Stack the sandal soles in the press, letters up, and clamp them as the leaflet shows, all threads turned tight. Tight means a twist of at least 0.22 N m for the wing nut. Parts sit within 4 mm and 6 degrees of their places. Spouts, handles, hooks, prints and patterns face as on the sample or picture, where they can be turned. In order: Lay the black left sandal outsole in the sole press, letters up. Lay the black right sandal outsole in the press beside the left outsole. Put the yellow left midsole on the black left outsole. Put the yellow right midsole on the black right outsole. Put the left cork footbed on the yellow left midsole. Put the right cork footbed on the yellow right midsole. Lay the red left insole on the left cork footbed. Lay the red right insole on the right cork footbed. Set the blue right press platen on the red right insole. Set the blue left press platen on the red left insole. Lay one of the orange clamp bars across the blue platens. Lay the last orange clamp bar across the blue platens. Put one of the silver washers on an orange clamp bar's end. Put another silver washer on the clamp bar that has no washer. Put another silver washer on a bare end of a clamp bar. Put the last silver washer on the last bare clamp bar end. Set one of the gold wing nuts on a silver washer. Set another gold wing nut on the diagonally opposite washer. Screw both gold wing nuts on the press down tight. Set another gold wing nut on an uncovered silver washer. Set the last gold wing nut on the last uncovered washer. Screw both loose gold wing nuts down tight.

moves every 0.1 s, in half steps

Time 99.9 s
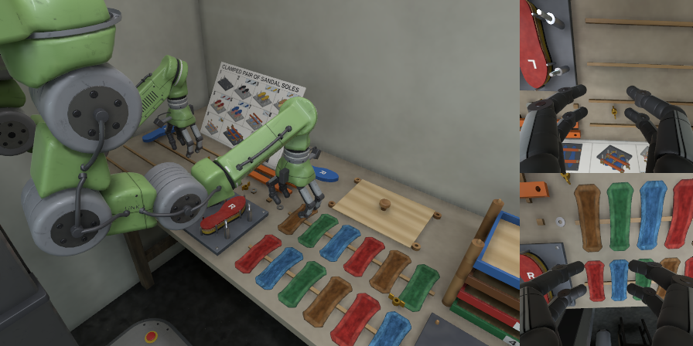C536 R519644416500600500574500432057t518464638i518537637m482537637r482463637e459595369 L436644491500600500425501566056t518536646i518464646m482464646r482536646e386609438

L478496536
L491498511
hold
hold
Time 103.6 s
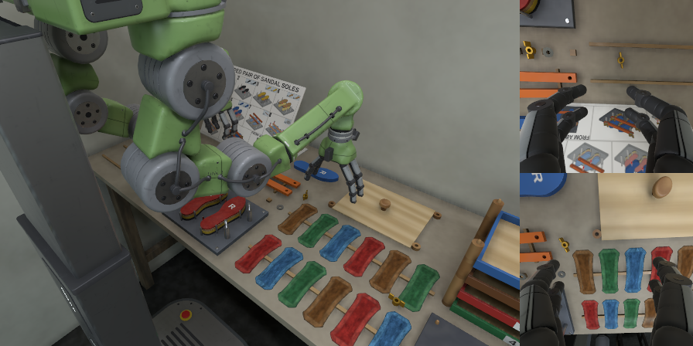C536 R548644438500600500574500432126t518426646i518574647m482574647r482426647e488595391 L463644516500600500425500566056t518536646i518464646m482464646r482536646e415608462

R492522563500522500500t500512500i500493500m500493500r500508500
R490528582500544500500t500513500i500488500m500488500r500512500
R491528586500564500500i500489500m500489500r500511500
R491528583501574499500t500506499i500490499m500489499r500510499
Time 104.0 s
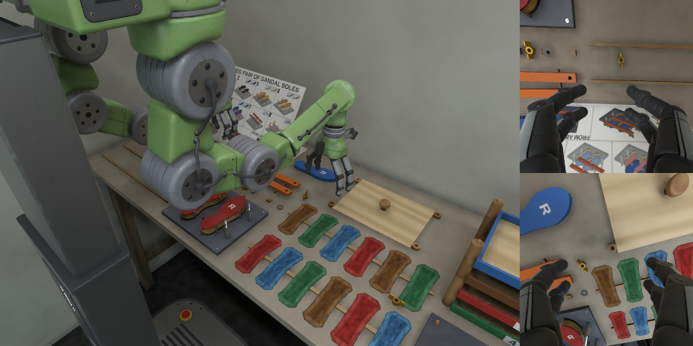C536 R547649454500600499550499413108t518439647i518563647m482563647r482437647e493599400 L463644516500600500425500566056t518536646i518464646m482464646r482536646e415608462

R491526577501578499500t500505500i500490500m500489500r500510500
R490524573501578499500t500505500i500489500m500489500r500510500
R492522572503576500500t500505500i500489500m500488500r500511500
R492524575503576500500t500506500i500489500m500488500r500511500
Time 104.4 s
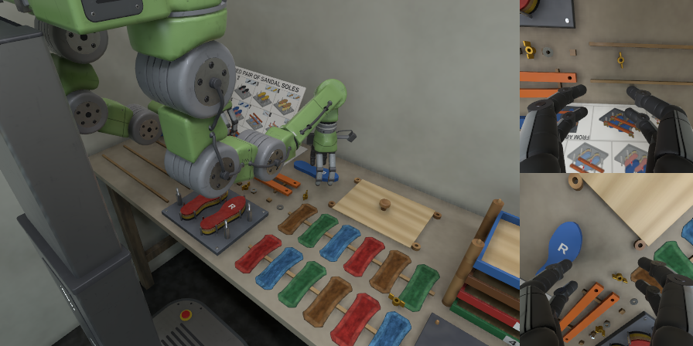C536 R545655471500600499495499400090t518445647i518551647m482550647r482449647e498601411 L463644516500600500425500566056t518536646i518464646m482464646r482536646e414608462

R491526577501576499500t500507500i500489500m500488500r500511500
R491528580501572499500t500508500i500489500m500489500r500511500
R491526583503564497500t500509500i500495500m500495500r500505500
R492522572504542499500t500509500i500495500m500496500r500505500
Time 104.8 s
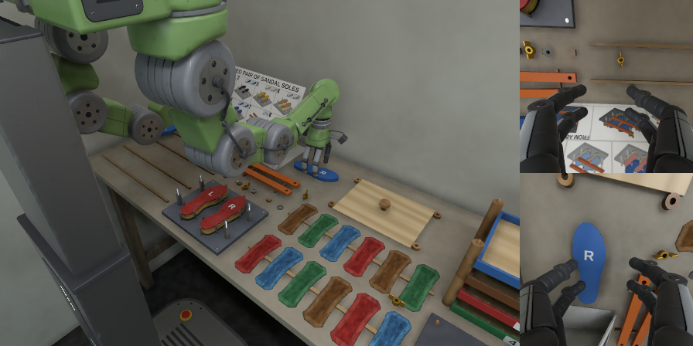C536 R544662488500600499446499416069t518454647i518539647m482538647r482461647e501599424 L463644516500600500425500566056t518536646i518464646m482464646r482536646e414608462

R494516554503518500500t500509500i500497500r500503500
R496508528501506499500t500499500i500495500m500495500r500505500
Rt500503500i500489499m500490499r500511499
Rt500501500i500499500m500499500r500501500
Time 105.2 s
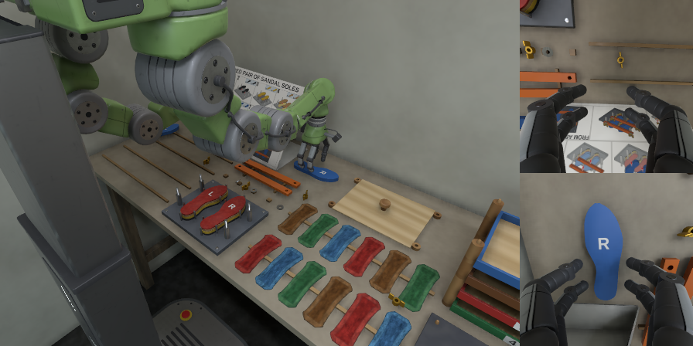C536 R543664496500600499439500421059t518459647i518534647m482534647r482466647e503595430 L463644516500600500425500566056t518536646i518464646m482464646r482536646e414608462

Rt500507499i500494499m500495499r500506499
Rt500503500i500505500m500505500r500496500
hold
hold
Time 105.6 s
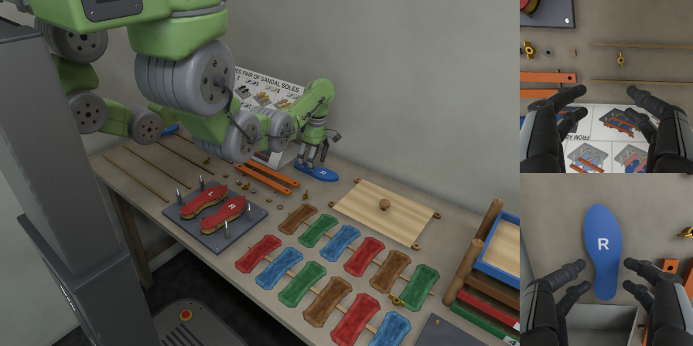C536 R543664496500600500439500421054t518464646i518534646m482534646r482467646e503596430 L463644516500600500425500566056t518536646i518464646m482464646r482536646e414608462

R500498497i500502500
hold
R500498497r500499500
hold
hold
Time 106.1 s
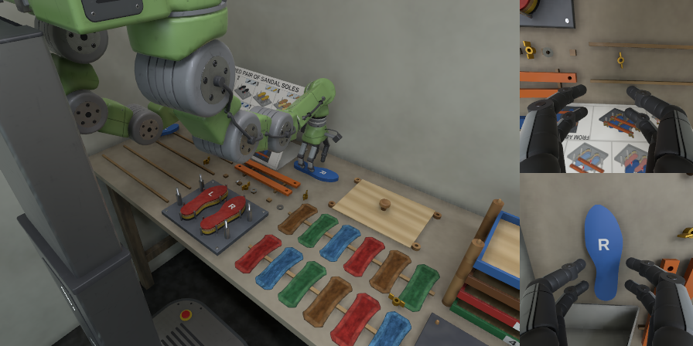C536 R543664496500600500439500421056t518464647i518536646m482536646r482465647e503596430 L463644516500600500425500566056t518536646i518464646m482464646r482536646e414608462

R497508500e501514501
R496518501501500501500e503516503
R497524500e503508503
R500522500e503498506
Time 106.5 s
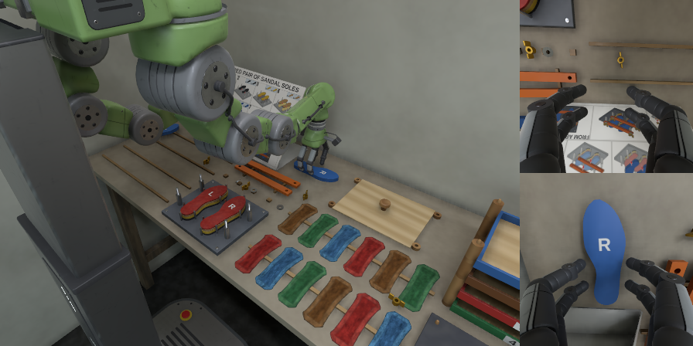C536 R543668496499600500439500421056t518464647i518536646m482536646r482465647e503598430 L463644516500600500425500566056t518536646i518464646m482464646r482536646e415609462

R497522497
R499512499
R499506499
hold
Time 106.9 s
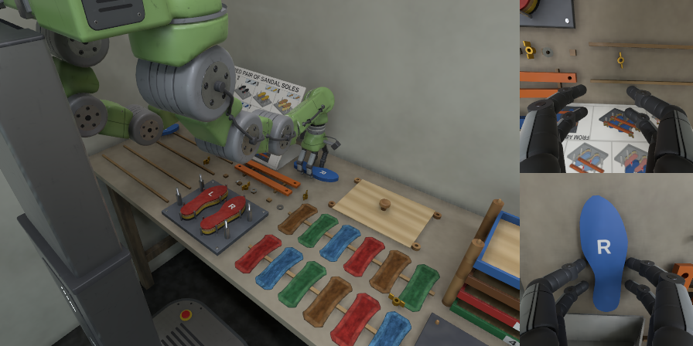C536 R543671496499600500439500421056t518464647i518536646m482536646r482465647e503598430 L463644516500600500425500566056t518536646i518464646m482464646r482536646e415609462

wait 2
Rt500506500i500495500m500495500r500505500
R500500497t500511500i500489500m500489500r500511500
Rt500512500i500488500m500488500r500512500
Rt500501500i500498500m500499500r500502500
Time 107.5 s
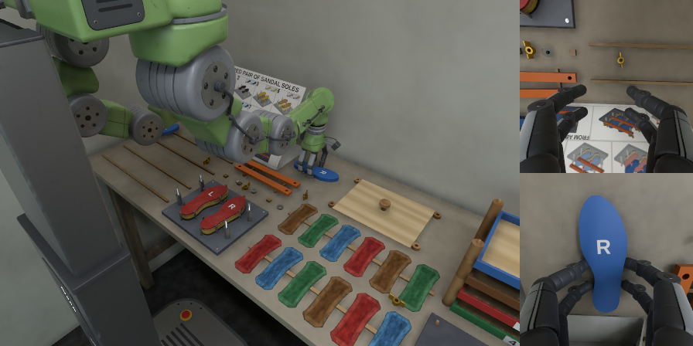C536 R543671496499600500439500421045t518471647i518531647m482528646r482472647e503598430 L463644516500600500425500566056t518536646i518464646m482464646r482536646e415609462

Rt500503498i500492498m500497499r500504498
Rt500508497i500486496m500490497r500509497
Rt500511497i500484495m500486496r500513496
R499494499i500485496m500488497
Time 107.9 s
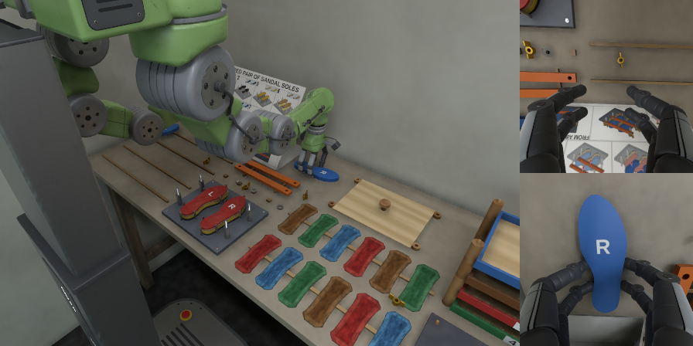C536 R543671496499600500439500421043t518470646i518530646m482526646r482474646e503598430 L463644516500600500425500566056t518536646i518464646m482464646r482536646e415609462

R499474499
R497452497m500490497
R497444497r500511497
R497452497
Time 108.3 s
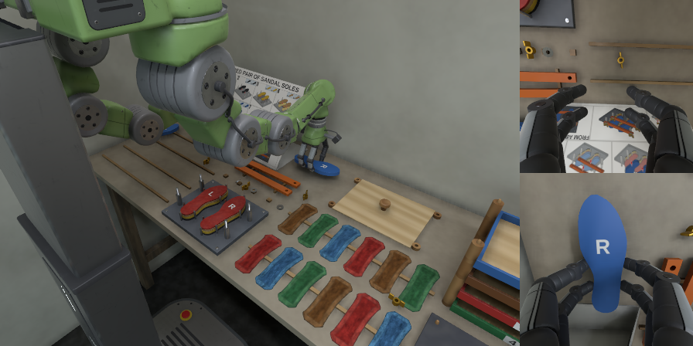C536 R543664496500600501439500421043t518470646i518529646m482526646r482474646e502598429 L463644516500600500425500566056t518536646i518464646m482464646r482536646e415609462

R499470499
hold
hold
hold
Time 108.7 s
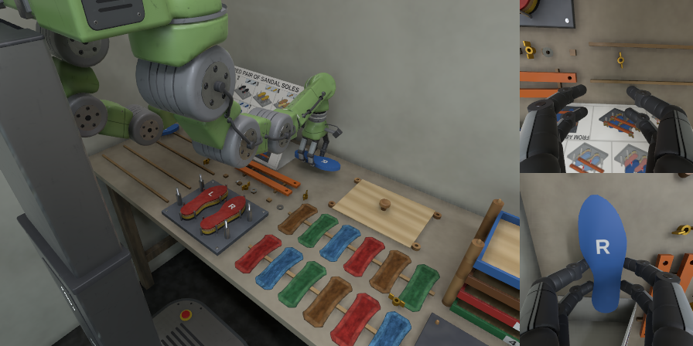C536 R543660496500600500439500421043t518470646i518529646m482526645r482474646e503596430 L463644516500600500425500566056t518536646i518464646m482464646r482536646e415609462

hold
R499488496e501488501 L499488499e503490503
R499470496e501470501 L499472499e503474503
R499454499e501456501 L499456499e503458503
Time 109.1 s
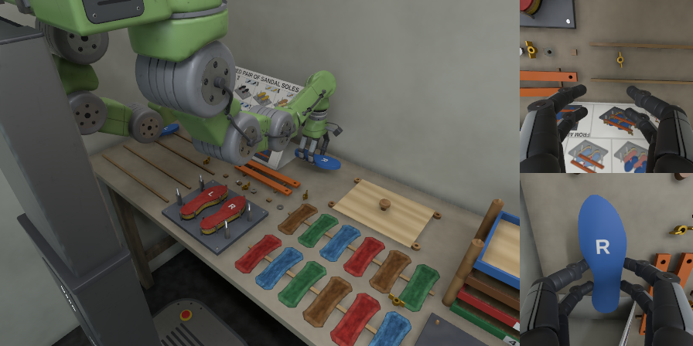C536 R543657496499600500439500421043t518470646i518529646m482526645r482474646e503594430 L463641516500600500425500566056t518536646i518464646m482464646r482536646e415606462

R499448499e501450504 L497448497e503452503
R499446499e503450503 L499448496e503450503
R500452497e501452501 L500452497e503454503
R500464497e501456501 L499464499e503464503
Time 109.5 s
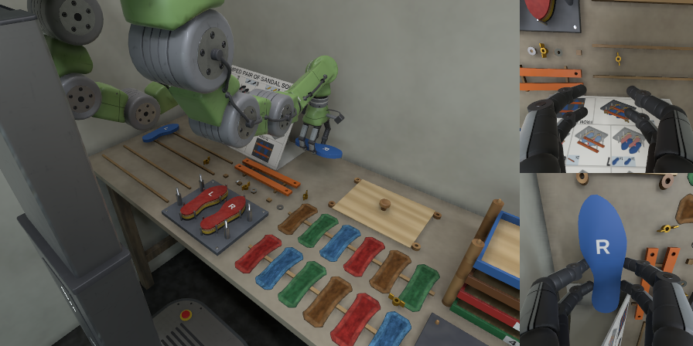C536 R543646496499600501439500421043t518470646i518529646m482526645r482474646e503584430 L463630516500600500425500566056t518536646i518464646m482464646r482536646e415596462

R499482499e501474501 L499482499e501480501
Le501494501
R499498499
hold
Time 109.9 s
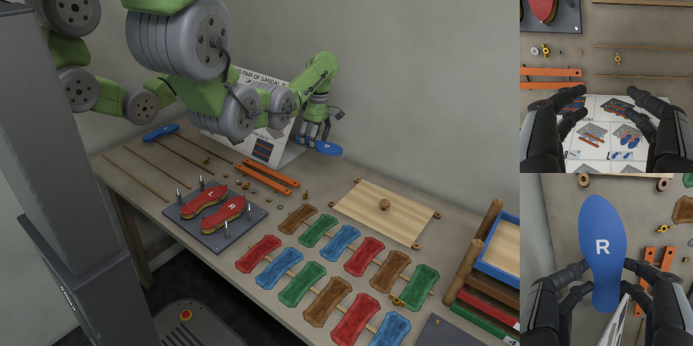C536 R543645496499600500439500421043t518470646i518529646m482526645r482474646e503581430 L463628516500600500425500566056t518536646i518464646m482464646r482536646e414593462

hold
R478500479 L472510514
R454502458500496500500 L444524534
R434506438499482499500 L421534547
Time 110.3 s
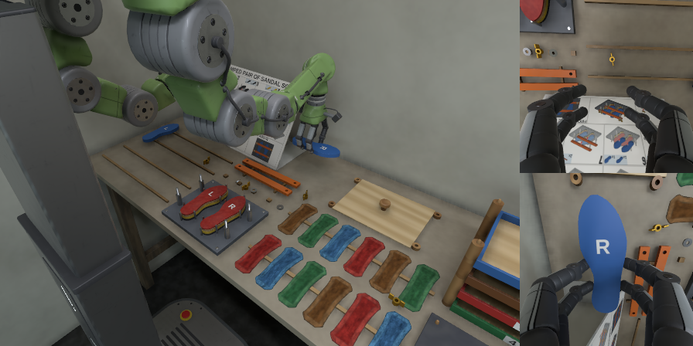C536 R538645492499600501440500420043t518470646i518529646m482526645r482474646e499585425 L458631520500600500425500566056t518536646i518464646m482464646r482536646e412595462

R419506428499466499500 L408540556
R410508420500450500500 L402544558
R411508419500440500500 L403544560
R411510419499436501500 L406544560
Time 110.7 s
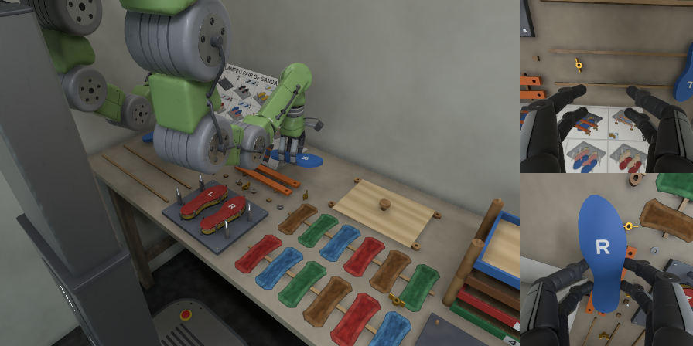C536 R520647476501600501470501405043t518470646i518529646m482526645r482474646e486594407 L437641532500600500425501566056t518536646i518464646m482464646r482536646e407600465

R411512419497432500500 L406544560
R411512419497428500500 L406544560
R411510419497428500500 L403544560
R411510419499430501500 L403544560
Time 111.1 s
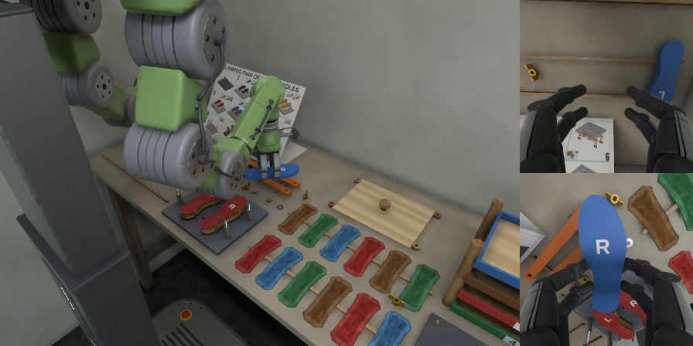C536 R501649459501600501521500402043t518470646i518529646m482526645r482474646e474597387 L417651546500600499425501566056t518536646i518464646m482464646r482536646e403601471

R411510419499432501500 L405544559
R411512419499434501500 L412540555
R411512419499440501500 L422534548
R418514423499454501500 L438526539
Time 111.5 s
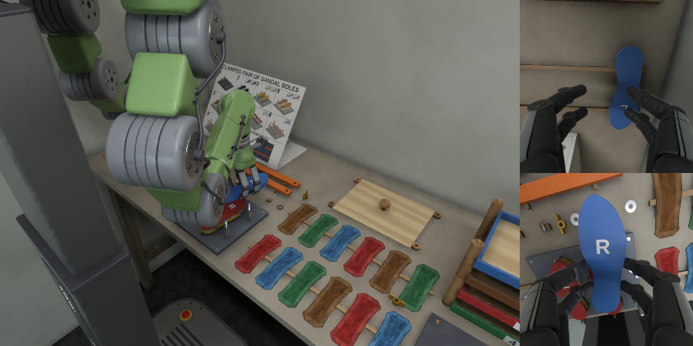C536 R482651442501600501564500423043t518470646i518529646m482526645r482474646e469596366 L398660558500600499425501566056t518536646i518464646m482464646r482536646e397600481

R430516434499468501500 L456520529
R450524453499482501500 L476510516
R472530472
R489522485
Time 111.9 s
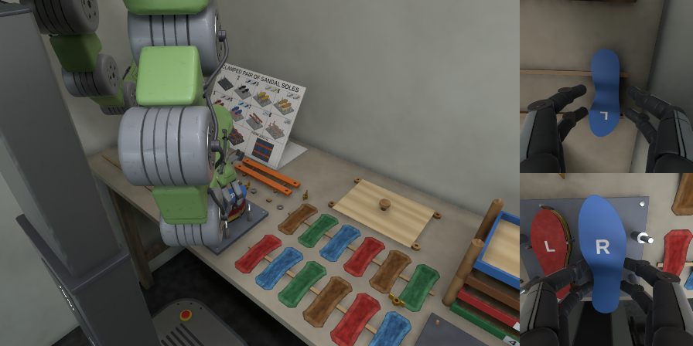C536 R471656432501600500575499434043t518470646i518529646m482526645r482474646e471596355 L391663562500600500425500566056t518536646i518464646m482464646r482536646e395599485

hold
hold
R499498499
Re500508497 Le499480501
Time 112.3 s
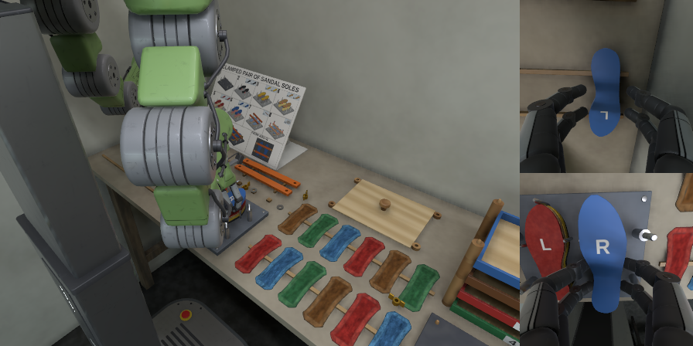C536 R470657432501600500575499433043t518470646i518529646m482526645r482474646e471596354 L392663562500600500425500566056t518536646i518464646m482464646r482536646e395599485

hold
R499500499 L502502496
R496504498501500501500 L500512497500502500500
R496512498 L500520497
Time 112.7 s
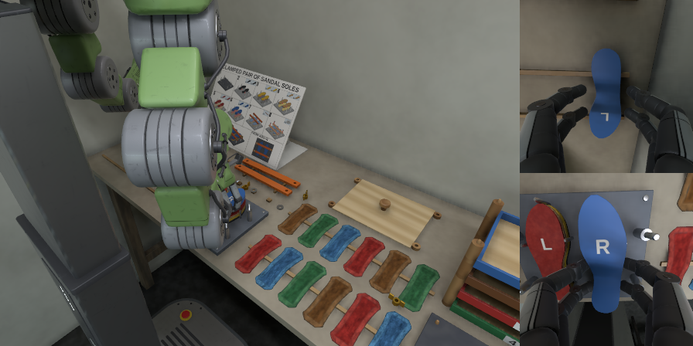C536 R470658432500600500575500433043t518470646i518529646m482526645r482474646e471597354 L392664562500600500425500567056t518536646i518464646m482464646r482536646e395597485

R499520499 L500522497
R500518497 L500520497
R500508497 L500514497
L500508497
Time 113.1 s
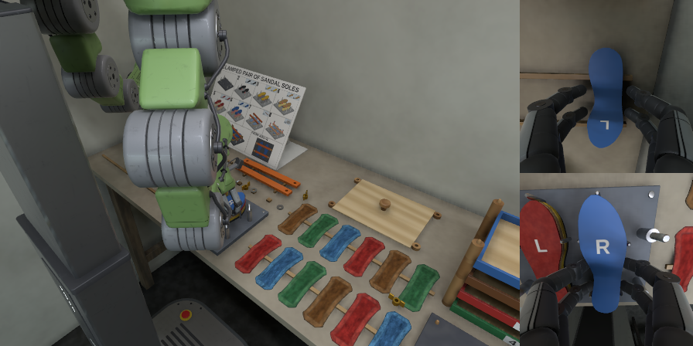C536 R470661432500600500575500433043t518470646i518529646m482526645r482474646e471598354 L392669562500600500426500567056t518536646i518464646m482464646r482536646e395597485

hold
L500498497
L500498497
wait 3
L502496496
hold
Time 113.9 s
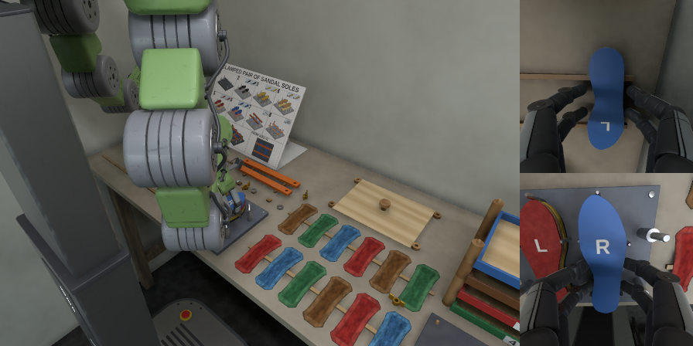C536 R470661432500600500575500433043t518470646i518529646m482526645r482474646e471598354 L392669562500600500426500567056t518536646i518464646m482464646r482536646e396597485

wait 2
Rt500505498i500493498m500495499r500505499 Lt500495500i500505500m500505500r500495500
R500498497t500499500i500499500m500499500r500501500 L500500497t500489500i500511500m500511500r500489500
Ri500501500m500501500r500499500 Lt500488500i500512500m500512500r500488500
Rt500499500i500502500m500502500r500498500 Lt500501500i500501500m500501500r500499500
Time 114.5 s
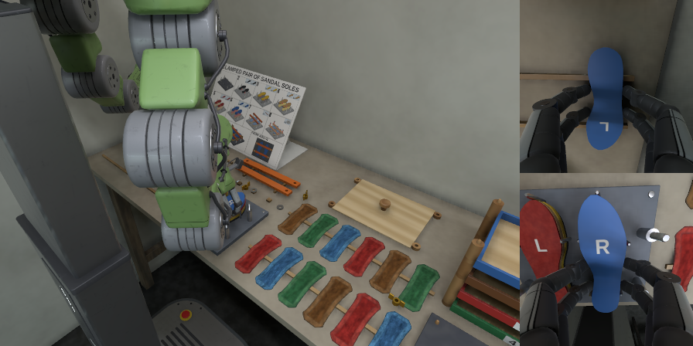C536 R470661432500600500575500433046t518469646i518530646m482527646r482472646e471598354 L392670562500600500426500567039t518527647i518472647m482469647r482531647e396598485

R500496497t500498500i500502500m500502500r500498500 Lt500500499i500502499m500506499r500495499
R500490497t500497500i500503500m500503500r500497500 Lt500496498i500509497m500513497r500488497
R500470497t500495500i500504500m500506500r500494500 Lt500491497i500514496m500516496r500484496
R508446500t500497500m500506500r500494500 L500494497i500512497
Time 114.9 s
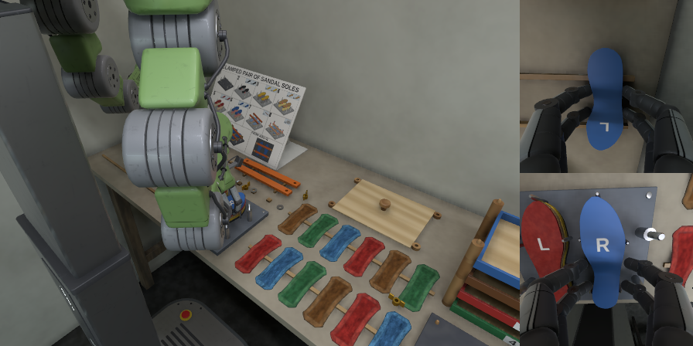C536 R470658432500600500575500433052t518466646i518533646m482530646r482469646e471597354 L392670562500600500426500567037t518527646i518474646m482471646r482531646e396598485

R539434508 L509474489i500510497
R571432517m500503500 L523454477
R597444521m500502501r500498501 L546444456
R611456524 L572446436
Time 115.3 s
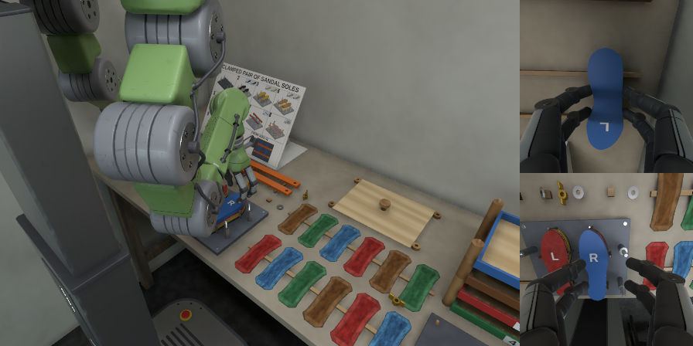C536 R483645435499600501575501433055t518464646i518535646m482535646r482465646e467593360 L397662557500600500425500567037t518527645i518474645m482471646r482531646e397599479

R618464526 L585456424
R619468528 L588468418
R619468528 L590476417
R617468529 L591480416
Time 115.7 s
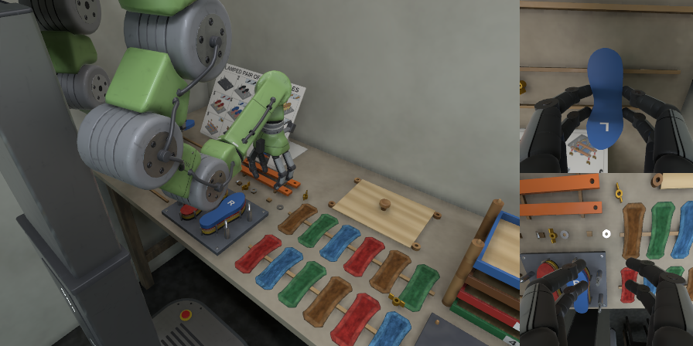C536 R508638442499600500575501433055t518464646i518535646m482536647r482464647e470590376 L416654540499600501425499567037t518527645i518474645m482471646r482531646e402601465

R613468527 L592482417
R608470524 L591484416
R592474522 L591484416
R571478517 L588484416
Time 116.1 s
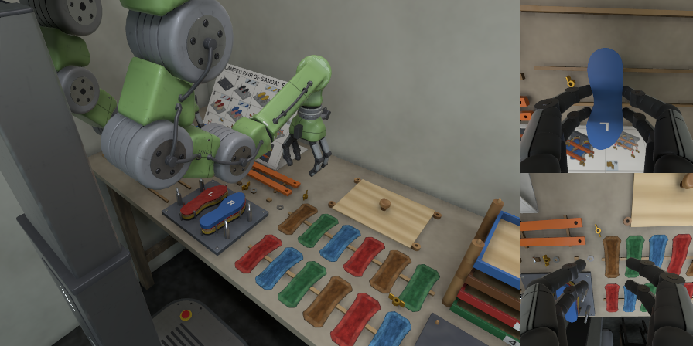C536 R531632447499600500574501433055t518464646i518535646m482536647r482464647e482585390 L435651523499600501425499567037t518527645i518474645m482471646r482531646e403602454

R541486509 L586484413
L576484405
L551486392
L525488381
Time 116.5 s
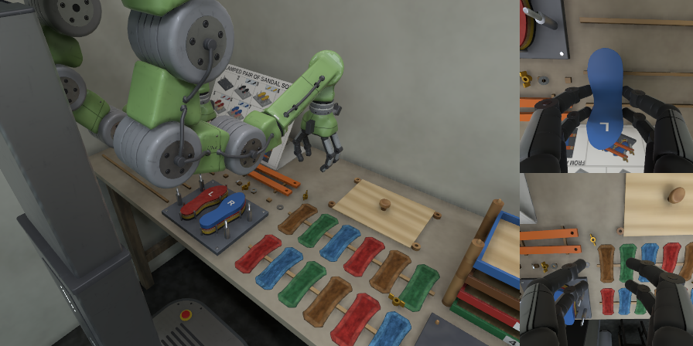C536 R536630449499600500575501433055t518464646i518535646m482536647r482464647e485584393 L451648503499600501425499567037t518527645i518474645m482471646r482531646e401603447

L510490376
L503490377
R500500500 L500490377
L498492375e438492485
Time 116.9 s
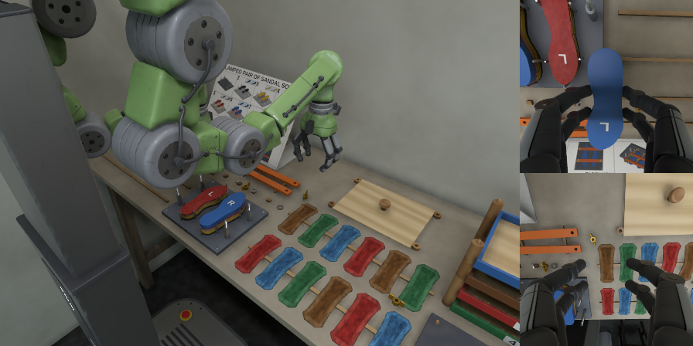C536 R536630449500600500575500433055t518464646i518535646m482536647r482464647e485584393 L452645477500600501425499567037t518527645i518474645m482471646r482531646e388602438

L498494375e445492501
L498500381
L498526399
L497550425
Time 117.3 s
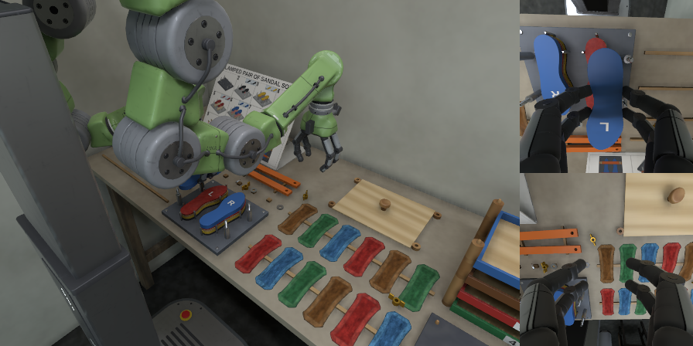C536 R536630449500600500575500433055t518464646i518535646m482536647r482464647e485584393 L452647452500600501426499567037t518527645i518474645m482471646r482531646e379603441

L498558459
L499552484
L500532497
hold
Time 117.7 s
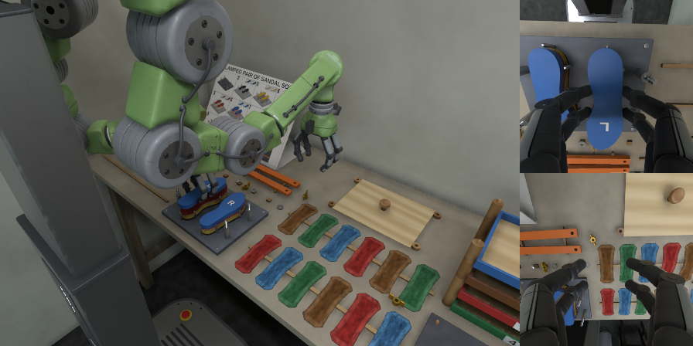C536 R536630449500600500575500433055t518464646i518535646m482536647r482464647e485584393 L452657447500600500425500567037t518527645i518474645m482471646r482531646e377606442

L499500499
hold
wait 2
L497500500
hold
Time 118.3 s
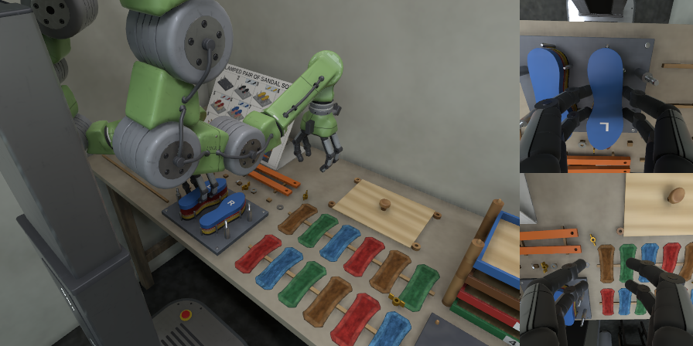C536 R536630449500600500575500433055t518464646i518535646m482536647r482464647e485584393 L452657447500600500426500567037t518527645i518474645m482471646r482531646e376606442

hold
hold
L499504501
L499512501
L499518501
